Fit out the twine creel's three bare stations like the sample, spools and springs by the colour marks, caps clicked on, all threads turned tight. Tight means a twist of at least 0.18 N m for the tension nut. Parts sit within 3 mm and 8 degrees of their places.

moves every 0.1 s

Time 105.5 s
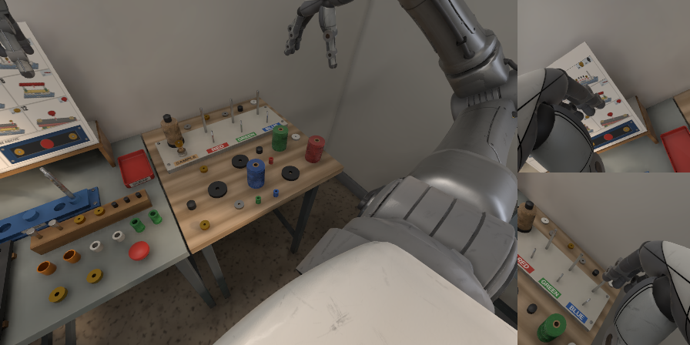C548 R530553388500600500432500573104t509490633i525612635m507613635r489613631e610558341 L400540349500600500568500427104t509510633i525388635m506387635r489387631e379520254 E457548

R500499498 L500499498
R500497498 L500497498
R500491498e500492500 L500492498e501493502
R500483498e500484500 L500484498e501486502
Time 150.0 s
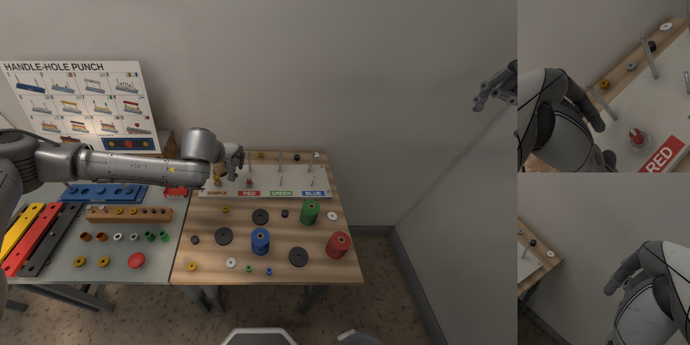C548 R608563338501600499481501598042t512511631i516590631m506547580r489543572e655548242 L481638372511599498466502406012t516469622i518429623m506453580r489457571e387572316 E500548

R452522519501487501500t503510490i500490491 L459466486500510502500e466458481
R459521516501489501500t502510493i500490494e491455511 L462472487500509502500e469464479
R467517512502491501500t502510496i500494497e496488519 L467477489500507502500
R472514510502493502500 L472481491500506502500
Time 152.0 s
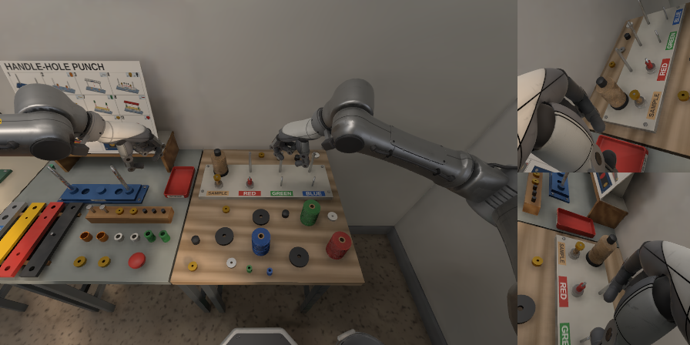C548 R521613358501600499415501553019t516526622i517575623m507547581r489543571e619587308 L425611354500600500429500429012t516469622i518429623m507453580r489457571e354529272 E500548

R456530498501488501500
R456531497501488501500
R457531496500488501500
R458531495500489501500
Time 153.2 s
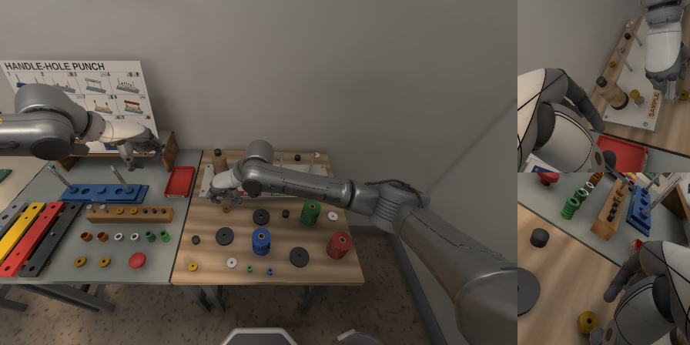C548 R473657351500600499400501509019t516526622i517576623m507547581r489543571e579608316 L425611354500600500429500429012t516469622i518429623m507453580r489457571e355529272 E500548

R497519497
R500509499
R501502499
hold
hold
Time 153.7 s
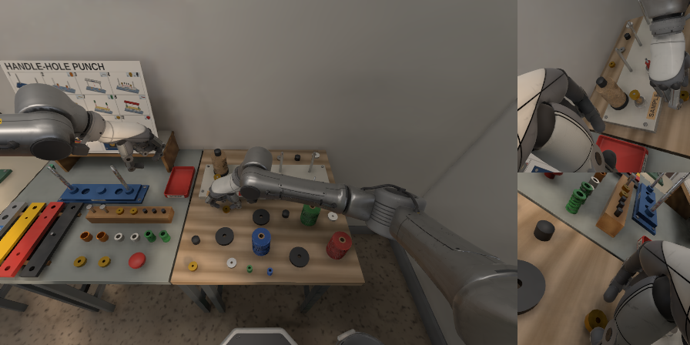C548 R472660351500600500400500509019t516526622i517575623m507547581r489543571e577611315 L425611354500600500429500429012t516469622i518429623m507453580r489457571e355529272 E500548

hold
hold
R502498499 L503499498
hold
hold
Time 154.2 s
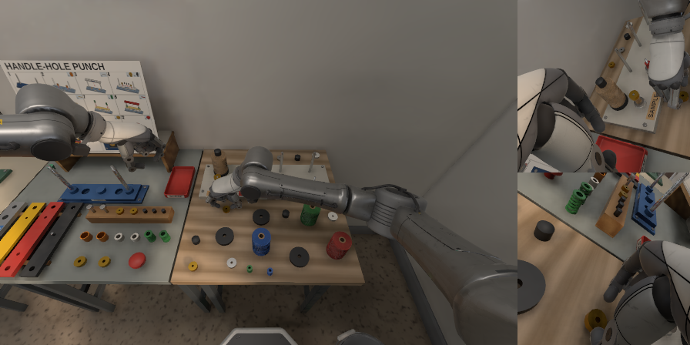C548 R472660351500600500400500509019t516526622i517575623m507547581r489543571e578610315 L425611354500600500429500429012t516469622i518429623m507453580r489457571e355529272 E500548

hold
R501503500
R501507501499500500500
R501509501
R501508500
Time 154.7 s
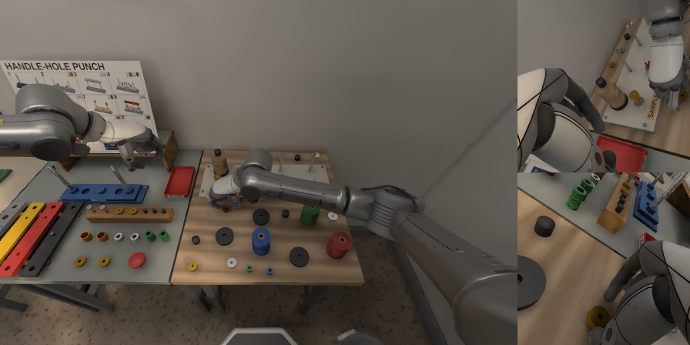C548 R472663351500600499400500509019t516526622i517575623m507547581r489543571e577611315 L425611354500600500429500429012t516469622i518429623m507453580r489457571e355529272 E500548

R501507499
R501505499
R501502499
hold
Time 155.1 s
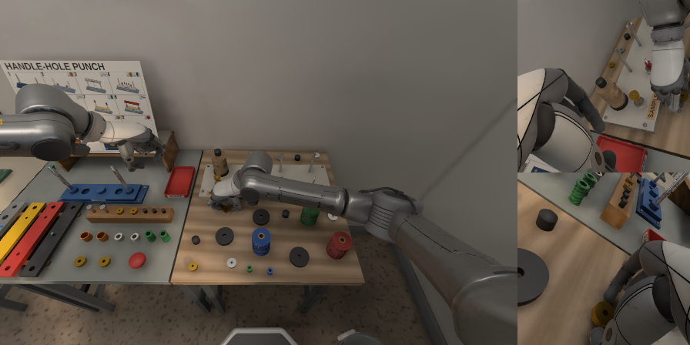C548 R472665351500600499400500509019t516526622i517575623m507547581r489543571e577612314 L425611354500600500429500429012t516469622i518429623m507453580r489457571e355529272 E500548

Rt500502500i500498500
Rt501505500i501495500
R501500499t501508500i501492500
Rt502510500i501493500
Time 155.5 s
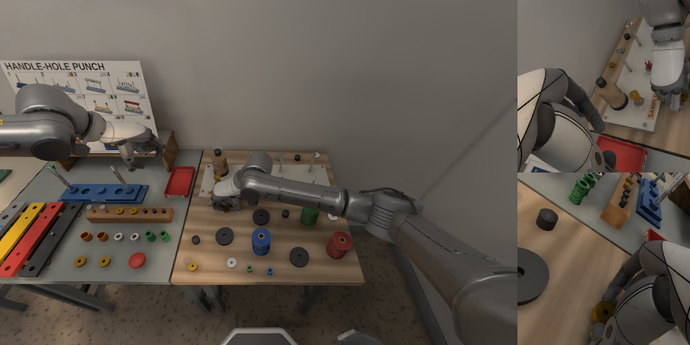C548 R472665352500600499400500509011t517532622i518570624m507547581r489543571e577612314 L425611354500600500429500429012t516469622i518429623m507453580r489457571e355529272 E500548

Rt500503499i500497499m500500499r500500499
Rt500504499i501495498m500500497r500500497
Rt500505498i501493497m500500496
Rt500506498r500500497
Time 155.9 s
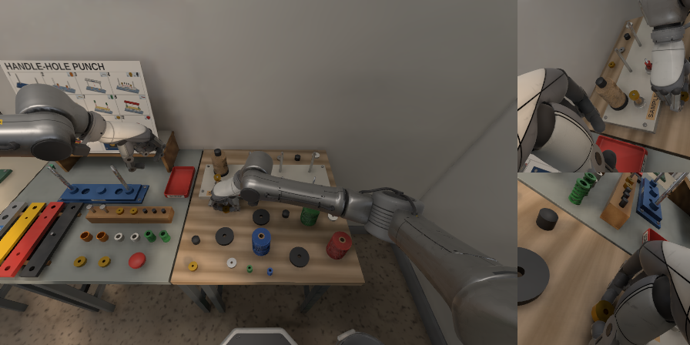C548 R472666351500600499400500509009t517533622i518569623m507547577r489544569e577612314 L425611354500600500429500429012t516469622i518429623m507453580r489457571e355529272 E500548

Rt500507498i501493498m500500497r500500497
Rt500507498m500500497r500500497
Rt500506499m500500497r500501497
Rt500506499m500500497r500501497
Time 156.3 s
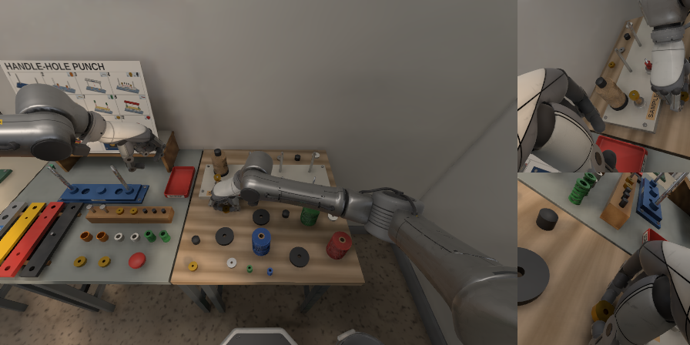C548 R472665351500600499400500509009t517533622i518568623m507547574r489544565e577612314 L425611354500600500429500429012t516469622i518429623m507453580r489457571e355529272 E500548

hold
R501498499t500507498m500500497r500501497
R501494499
R501488500t500507498m500500497r500501498
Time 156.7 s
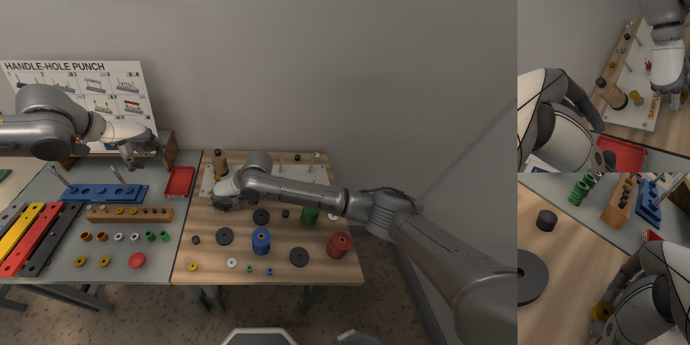C548 R472665351500600499400500509009t517533622i518568623m507547571r489545562e577612314 L425611354500600500429500429012t516469622i518429623m507453580r489457571e355529272 E500548

R505480503
R510473509t500507498m500501498r500501499
R518469519
R525470527
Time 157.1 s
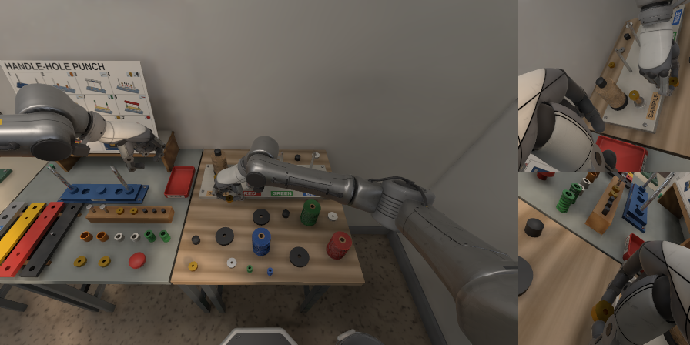C548 R477654357500600500400500509009t517533622i518568623m507548568r489546561e580606317 L425611354500600500429500429012t516469622i518429623m507453580r489457571e355529272 E500548

R529473533 L502499499
R530478534
R528484531
R524490526
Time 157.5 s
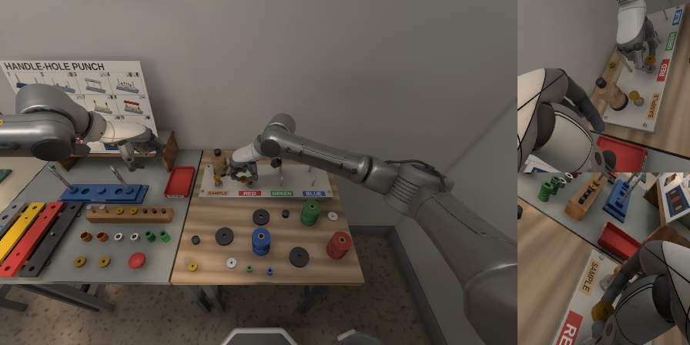C548 R489646370500600499400500509009t517533622i518568623m507548568r489546561e586598321 L426611354500600500429500429012t516469622i518429623m507453580r489457571e355529272 E500548

R518498518
R512502511
R506502505
hold
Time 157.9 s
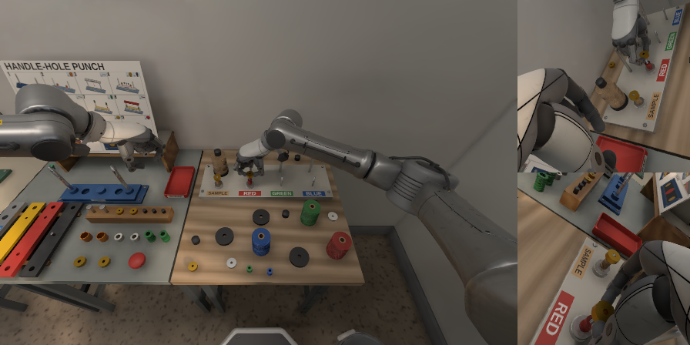C548 R492647375500600499400500509009t517533622i518568623m507548568r489546561e587596321 L425611354500600500429500429012t516469622i518429623m507453580r489457571e355529272 E500548

R501499499
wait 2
R499500500t500507498i501493497m500501499
R498501501t500507498
R498502501t500507498
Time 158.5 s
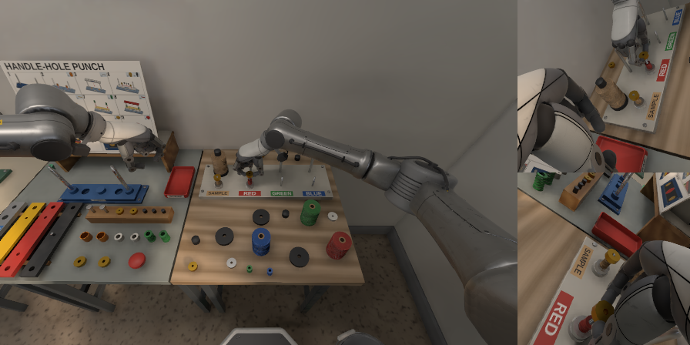C548 R492647375500600499400500509009t517533622i518568623m507549568r489546561e586596322 L425611354500600500429500429012t516469622i518429623m507453580r489457571e355529272 E500548

R500503500t500507498
R501504499
R501505499
R501506498
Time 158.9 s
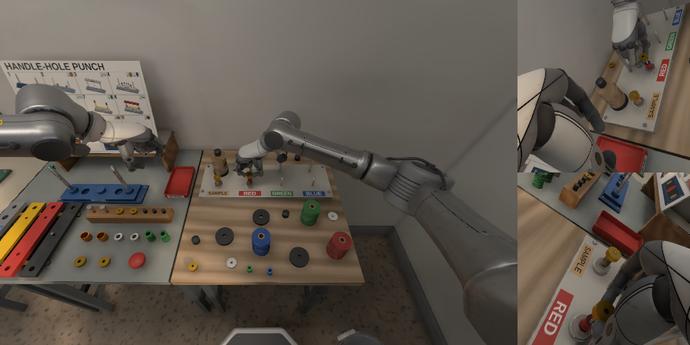C548 R492648376500600499400500509009t517533622i518568623m507549567r489546561e585597321 L426611354500600500429500429012t516469622i518429623m507453580r489457571e355529272 E500548

R502508498
R502509499
R501506500501501500500
R501501499501508500500t500508498
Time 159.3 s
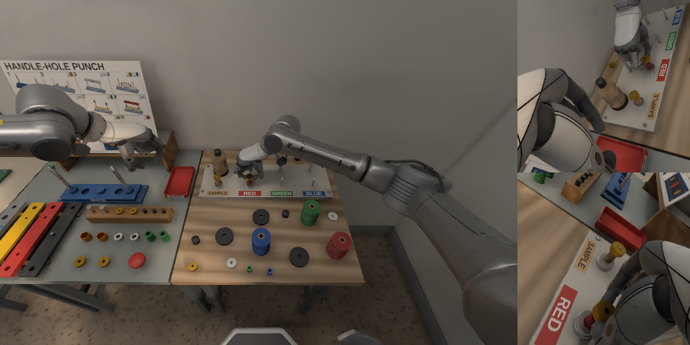C548 R492652376500600499400500509010t517532622i518567622m507549567r489546561e585598321 L426611354500600500429500429012t516469622i518429623m507453580r489457571e355529272 E500548

R501499499500515500500
R501499499500519500500
R501500499500519500500
R501499499500520500500t501509497i501495499
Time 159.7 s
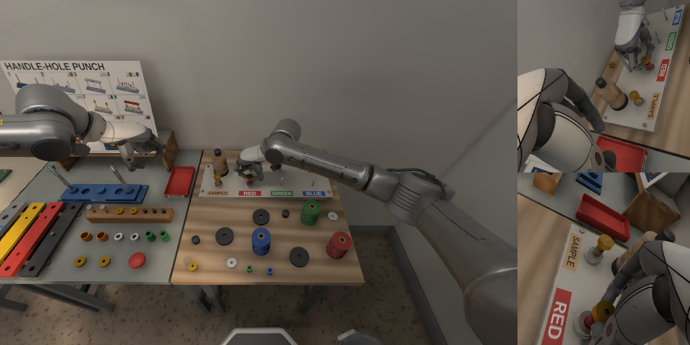C548 R492652376500600499405500532010t517532623i518567622m507549567r489546561e587602318 L426611354500600500429500429012t516469622i518429623m507453580r489457571e355529272 E500548

R501499498500518500500t500507498i500496499
R502499498501512500500t500502500i500499500
R502499498t500499500i500500499
R503499497
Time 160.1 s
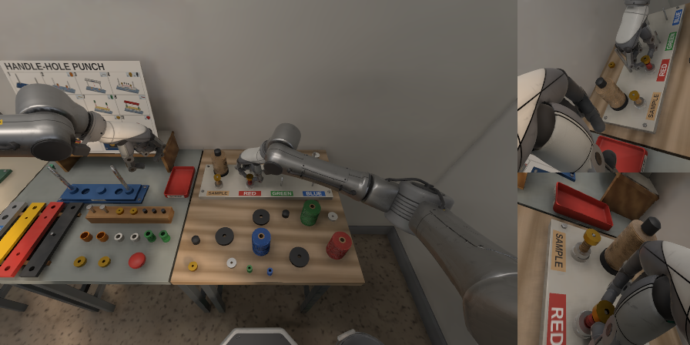C548 R492651376500600500413500549011t516532623i518569623m507549567r489546561e588606315 L426611354500600500429500429012t516469622i518429623m507453580r489457571e355529272 E500548

R504498497t500499500i500500499
R505498496t500499500i500501500
R506498496t499496500i500501500
R506497496t499493500i500504500m500499504r500499503
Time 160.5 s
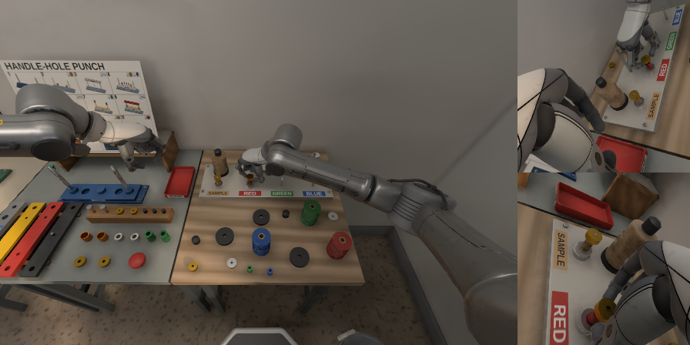C548 R494651375500600500413500549015t516530623i518574623m507549567r489546561e589606314 L426611354500600500429500429012t516469622i518429623m507453580r489457571e355529272 E500548

R506497496t498491500i499507500m500498507r500498506
R506497496t498490501i498510501m500498508r501497507
R506497496t498489504i499513505m500499508r500498507
R505497496i499513506
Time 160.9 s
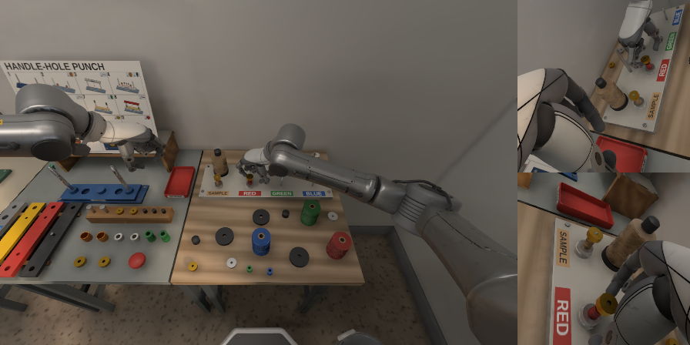C548 R495650373500600500413500549032t514518624i516587626m507547576r489543568e591606314 L426611354500600500429500429012t516469622i518429623m507453580r489457571e355529272 E500548

R506497496t499495503i500505504m500501504r500500503
R510498499t499497501i500498501
R515499502t500499500i501495500m500500501
R517500502t500500501
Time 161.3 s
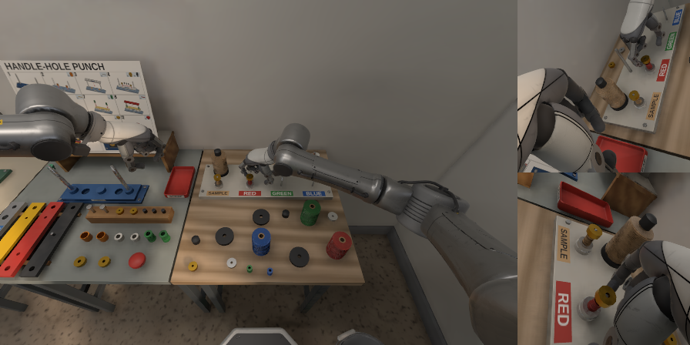C548 R499650373500600500412500548042t513513627i516594630m507547580r489543571e594605313 L426611354500600500429500429012t516469622i518429623m507453580r489457571e355529272 E500548

R516500499t500500501i501493500
R513500493i501491500
R510499489i501489500
R504499486i502488500
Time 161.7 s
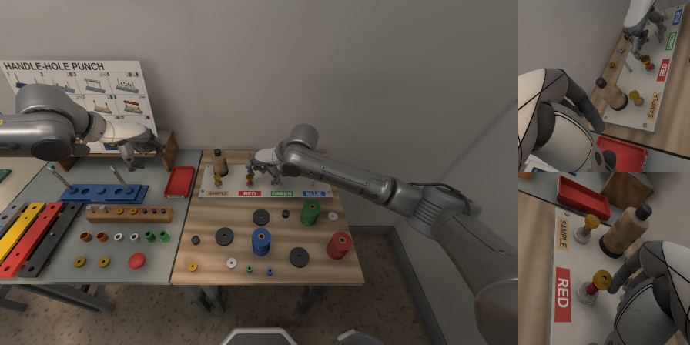C548 R504650372500600500413500549040t513513628i514592629m507547580r489543571e598605310 L426611353500600500429500429012t516469622i518429623m507453580r489457571e355529272 E500548

R498499484500499500500i503491499
R493500484
R490501487i502502500
R488501493i501505501
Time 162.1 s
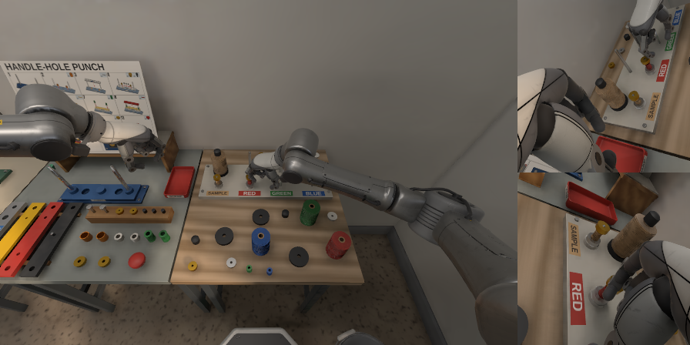C548 R503649368500600501413500549034t513513628i517580628m507547580r489543571e599607309 L425610354500600500429500429012t516469622i518429623m507453580r489457571e354529272 E500548

R488501499i500507501
R490501504i500508502
R493501508i499510501
R497500512i498510501
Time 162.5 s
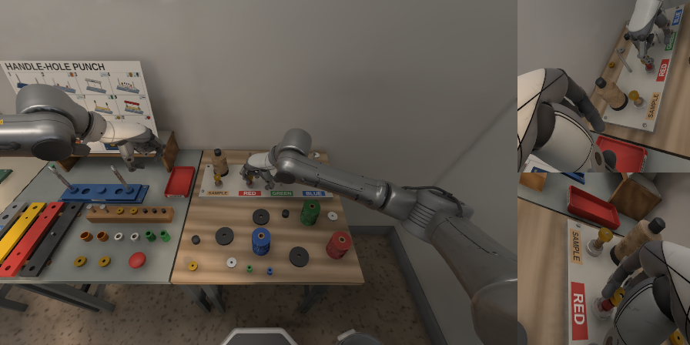C548 R498650368500600500412500548036t513513628i519584629m507547580r489543571e595607311 L425611354500600500429500429012t516469622i518429623m507453580r489457571e355529273 E500548

R502500513i498509500
R508499514
R512499511i497500500
R514499506i497496500
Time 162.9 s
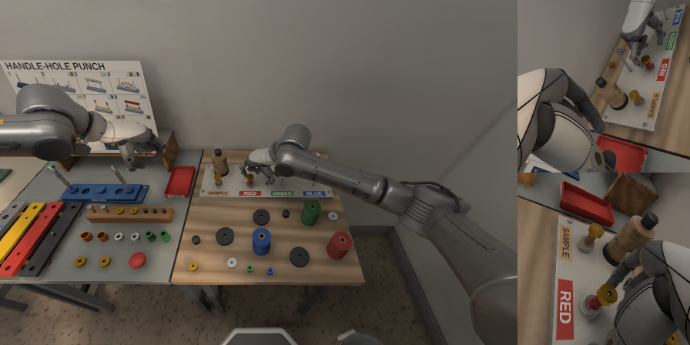C548 R500650373500600500412500548043t513513628i517597630m507547580r489543571e595605312 L426611354500600500429500429012t516469622i518429623m507453580r489457571e355529272 E500548

R514499500i497493500
R512499494i499490500
R509499490i501489500
R504499487i502488500
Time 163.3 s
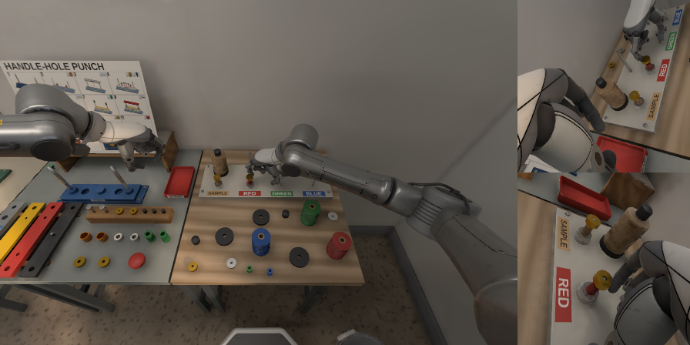C548 R504650372500600500413500549041t513513628i514593630m507547580r489543571e598605310 L425611354500600500429500429012t516469622i518429623m507453580r489457571e355529272 E500548

R499500484i502490499
R493500484500499500500
R490501487i501500500
R488501493i501503501
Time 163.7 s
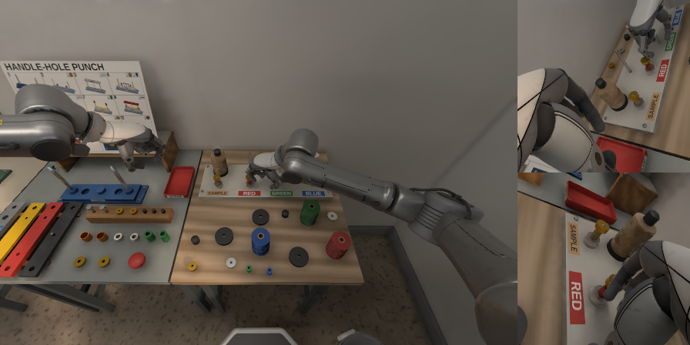C548 R503650368500600501413500549034t513513628i516581628m507547580r489543571e598607309 L425610354500600500429500429012t516469622i518429623m507453580r489457571e354529272 E500548

R488501498i501506501
R490500504i500509501
R492501509i499510501
R494500514i498511501
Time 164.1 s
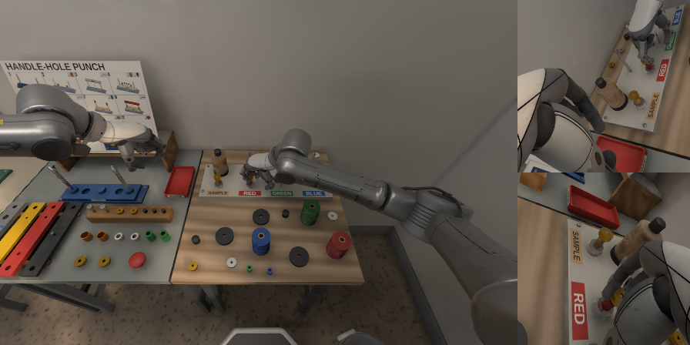C548 R498650368500600500412500548036t513513628i518584629m507547580r489543571e595608311 L425611354500600500429500429012t516469622i518429623m507453580r489457571e355529273 E500548

R495500516i497509501
R499499512i497506500
R501499505i498501500
Ri500497500
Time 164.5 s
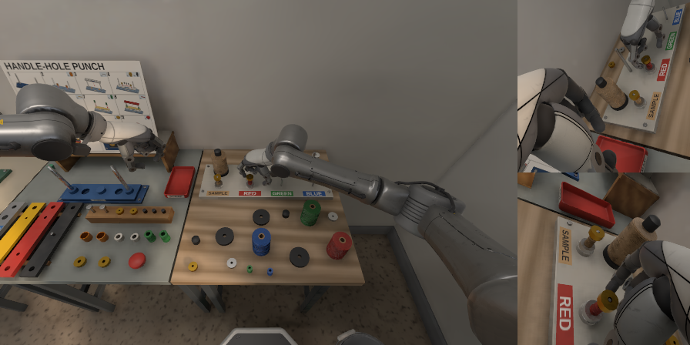C548 R497650373500600500412500548040t513513628i515593630m507547580r489543571e592606313 L426611354500600500429500429012t516469622i518429623m507453580r489457571e355529272 E500548

hold
Ri501496500
hold
R500500499
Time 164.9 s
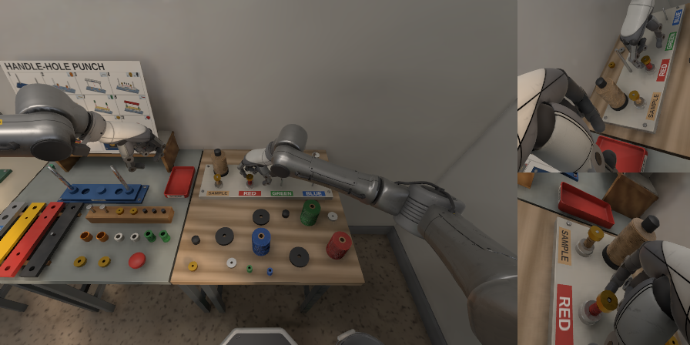C548 R496650373500600500413500549039t513513628i516590630m507547580r489543571e592606313 L425611354500600500429500429012t516469622i518429623m507453580r489457571e355529272 E500548

hold
Ri500498499
hold
hold
R508499500
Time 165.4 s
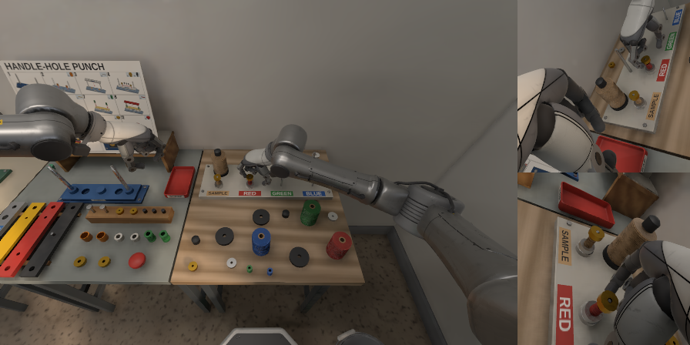C548 R496650373500600500413500549038t513513628i516589629m507547580r489543571e592606313 L426611354500600500429500429012t516469622i518429623m507453580r489457571e355529272 E500548

R516499502
R519500501
R517500499i500493500
R513500494i501490500
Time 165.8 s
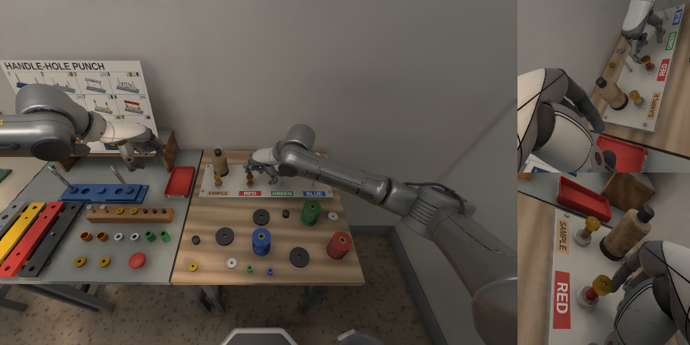C548 R502650373500600501413500549042t513513628i514595629m507547580r489543571e596606311 L426611354500600500429500429012t516469622i518429623m507453580r489457571e355529272 E500548

R510499490i502488500
R504499486i503488500
R499499483i503491500
R494499484
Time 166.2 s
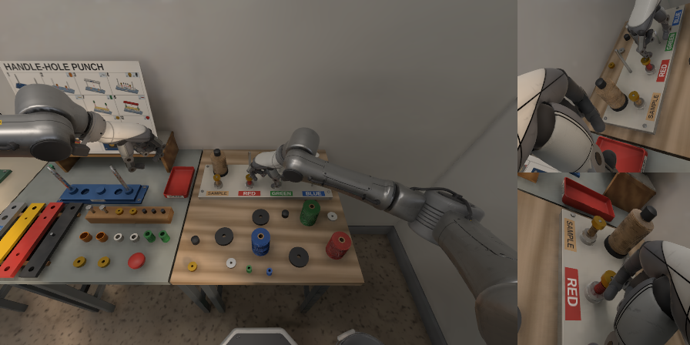C548 R503650369500600501413500549035t513513628i516581629m507547580r489543571e599607309 L425610354500600500429500429012t516469622i518429623m507453580r489457571e354529272 E500548

R490501488i502501501
R488501495i501503501
R488501499i500506501
R491500504i499509501
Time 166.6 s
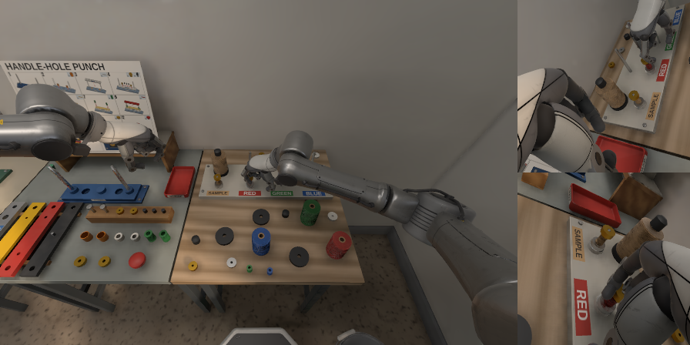C548 R499651367500600500413500549036t513513628i518582629m507547580r489543571e597608310 L425611354500600500429500429012t516469622i518429623m507453580r489457571e355529272 E500548

R494499508i498507500
R498498511i498508500
R502498513i497507500
R508499514i497507500
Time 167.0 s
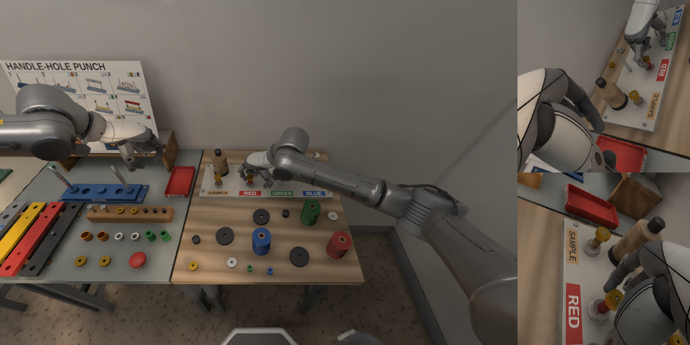C548 R497651370500600500412500548040t513513628i519591630m507547580r489543571e594607312 L426611354500600500429500429012t516469622i518429623m507453580r489457571e355529273 E500548

R513499513
R515499507i497497500
R515499501i498493500e510495499
R512499494i499491500
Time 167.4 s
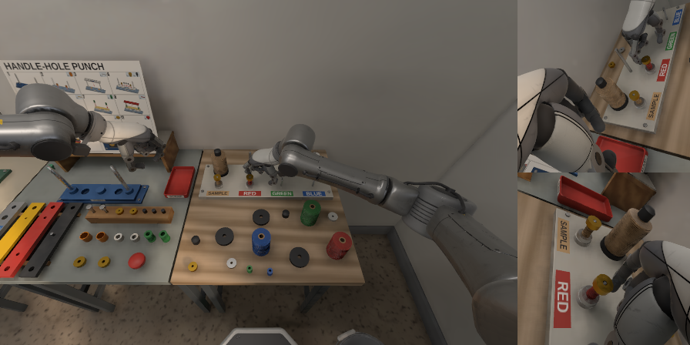C548 R502651373500600500412500548042t513513628i514597629m507547580r489543571e596605312 L426611354500600500429500429012t516469622i518429623m507453580r489457571e355529272 E500548

R509499490i501489500
R504499486i502489500
R499499483i502488499
R494499483i502493499
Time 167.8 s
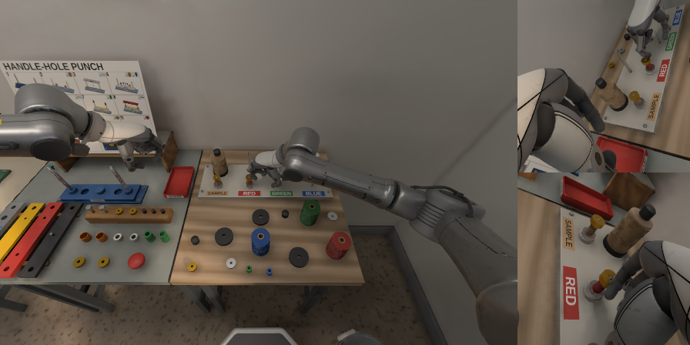C548 R503650369500600501413500550035t513513628i516582628m507547580r489543571e599606309 L425610353500600500429500429012t516469622i518429623m507453580r489457571e354529272 E500548

R489501486
R488501493i501503501
R488501499i501506501
R490501504i500508501
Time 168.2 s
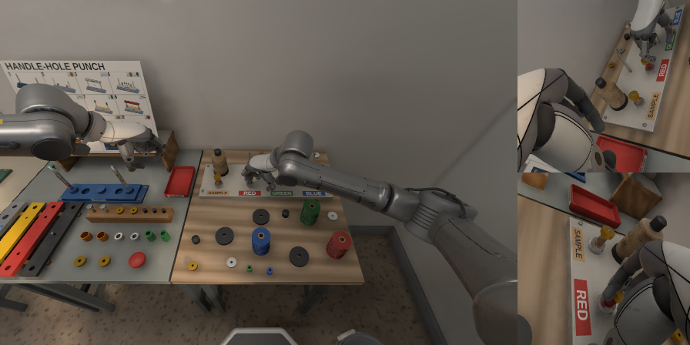C548 R499650367500600501413500548035t513513628i518581628m507547580r489543571e597608310 L425610354500600500429500429012t516469622i518429623m507453580r489457571e355529273 E500548

R494500508i499510501
R498500511i498509501
R503499514i498508501
R508499515i497507501
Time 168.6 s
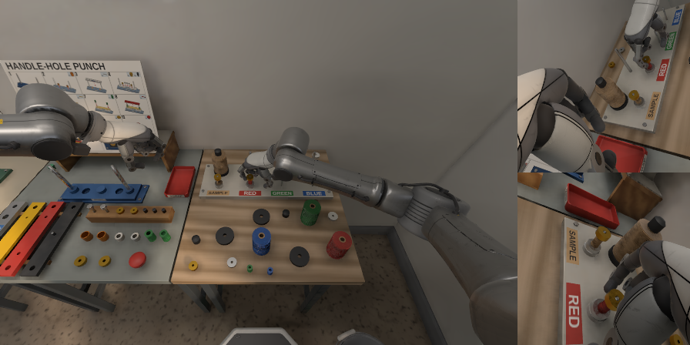C548 R498651371500600500412500548041t513513628i518594630m507547580r489543571e594607313 L426610354500600500429500429012t516469622i518429623m507453580r489457571e355529273 E500548

R513499512i497501500
R514499506i497496500
R514499500i499493499
R512499494i500491500
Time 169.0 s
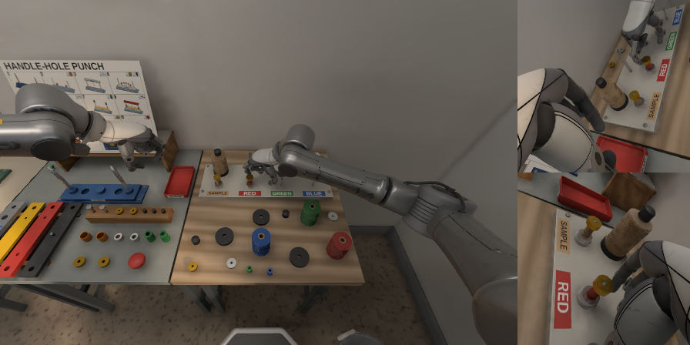C548 R502651373500600500413500549042t513513628i514597629m507547580r489543571e596605312 L426610354500600500429500429012t516469622i518429623m507453580r489457571e355529272 E500548

R510499490i501490500
R505499486i502489500
R499499483i503487499
R494499483
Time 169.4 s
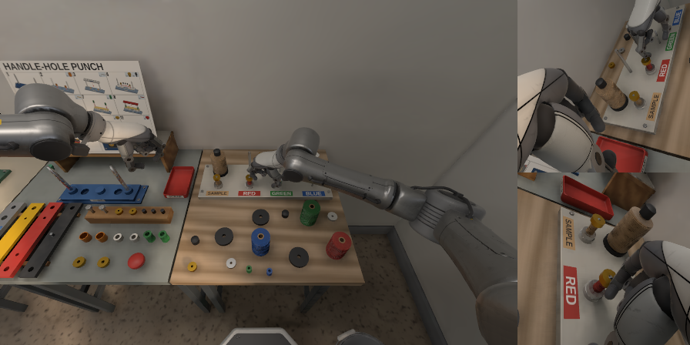C548 R503650369500600501413500550035t513513628i516582628m507547580r489543571e599606309 L425610353500600500429500429012t516469622i518429623m507453580r489457571e354529272 E500548

R489501486
R488501494i501503501
R488501499i500505501
R490501504i500508501
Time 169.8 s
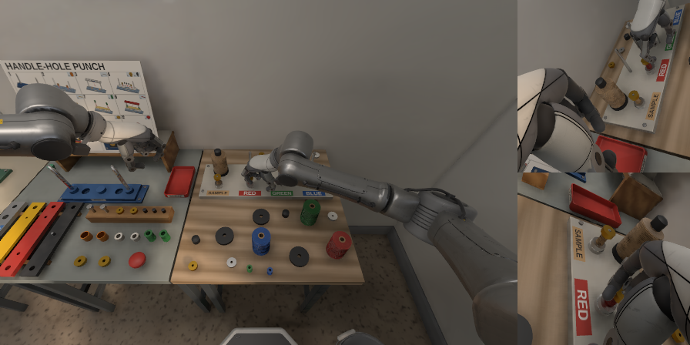C548 R499651367500600501413500549035t513513628i518580628m507547580r489543571e597608310 L425610354500600500429500429012t516469622i518429623m507453580r489457571e355529273 E500548

R493500509i499509501
R495499514i499509501
R496499516500499500500t501502498i498503498
R495499516500495500500t501504496i498500498
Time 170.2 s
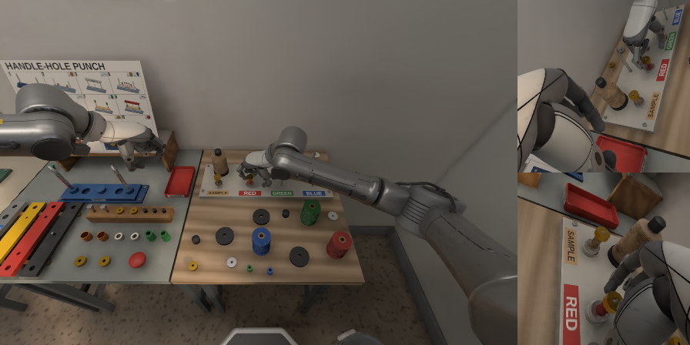C548 R496651372501600500412500547037t513515627i517589628m507547580r489543571e593606313 L426610354500600500429500429012t516469622i518429623m507453580r489457571e355529273 E500548

R493500511501489500500t501505498i499494499m500500499r500500499
R491499507501486500500t500507499i500492500m500500496r500500497
R492499504500485500500t500505500i500494500
R494499503500485501500t499496500i499502498m500500502r500500502
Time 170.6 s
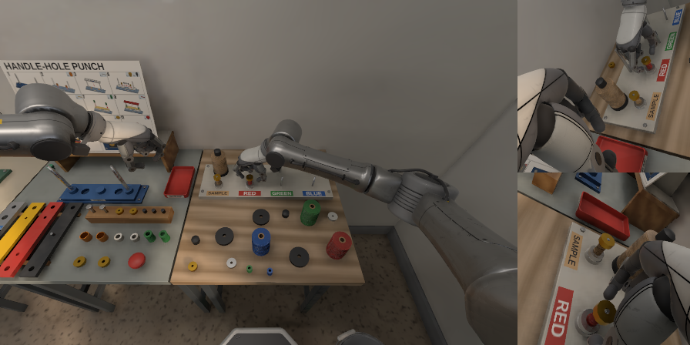C548 R492652375501600500404501528027t515521625i517581628m507547577r489543568e588601318 L425610354500600500429500429012t516469622i518429623m507453580r489457571e355529272 E500548

R497499501500486501500t500498497i500501496r500500503
R500499500500491500500t500502496i500497496
R501499500500496500500t502508497i501492498
R501499499t501508499i500497499
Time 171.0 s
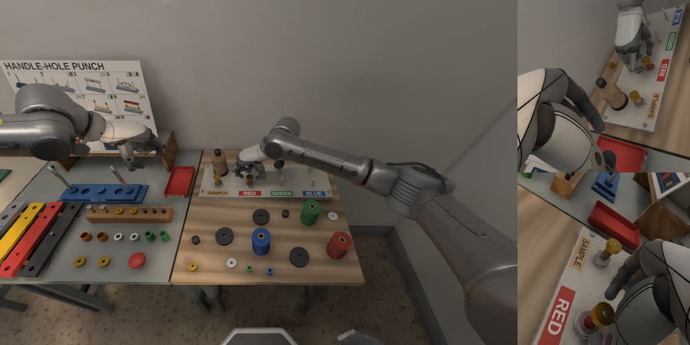C548 R492652376500600500401500517023t515523622i517578624m507547581r489543571e586598320 L426610354500600500429500429012t516469622i518429623m507453580r489457571e355529272 E500548

Rt500501500i500496500
Ri501497500
Rt500499500i500497500
Ri500499500
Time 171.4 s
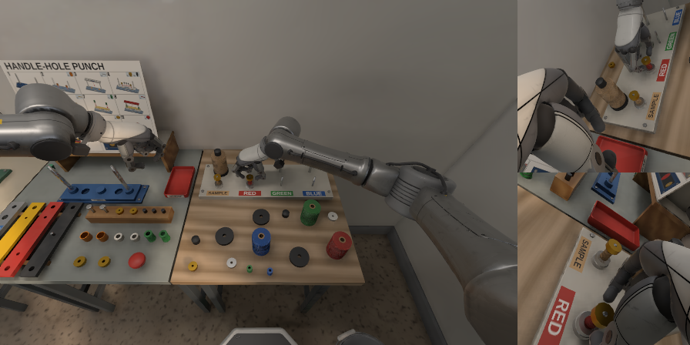C548 R492652376500600500402500517021t515523622i517575624m507547581r489543571e587599320 L426610354500600500429500429012t516469622i518429623m507453580r489457571e355529272 E500548

R501499499500498500500t501506499i501495498m500500499r500500499
R501498499500493500500t500501500i500499500r500501500
R501498500500489500500t500501500i500499500r500501500
R501499500500488500500t500501501i499502501r500500501
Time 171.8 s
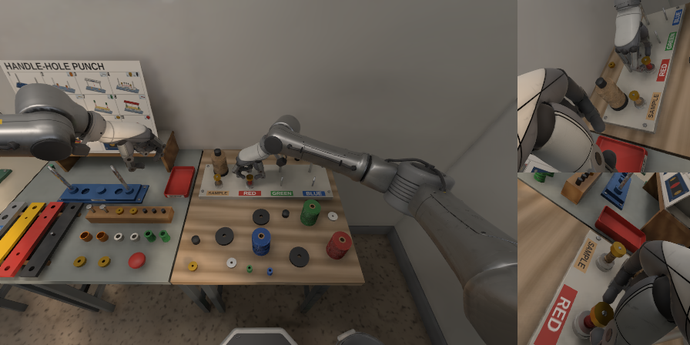C548 R492651376500600500400500507018t516526622i518573623m507547580r489544571e585597321 L425610354500600500429500429012t516469622i518429623m507453580r489457571e355529272 E500548

R501499499500491501500m500500501
Rt500501500r500499500
R502499499500499500500
hold
